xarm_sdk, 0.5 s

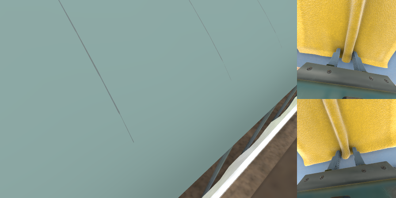R 489 14 19, -3 0 -100, -5 100 0, 37. L 311 0 19, 5 0 -100, 6 -100 1, 38. Base. Camera 1342 -172 1065, -58 48 -66, 62 78 2
right.set_servo_cartesian([488.9, 14.0, 18.6, 180.0, -1.5, -176.9])
right.set_gripper_position(284)
left.set_servo_cartesian([310.6, 0.4, 18.7, 179.7, -2.8, 3.2])
left.set_gripper_position(290)
base.move(0.0, 0.0, 0.0)

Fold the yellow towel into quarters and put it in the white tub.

right.set_servo_cartesian([489.0, 14.1, 15.6, 180.3, -1.8, -176.9])
right.set_gripper_position(242)
left.set_servo_cartesian([310.6, 0.8, 15.7, 179.8, -2.6, 3.2])
left.set_gripper_position(246)
base.move(-0.1, 0.0, 0.0)
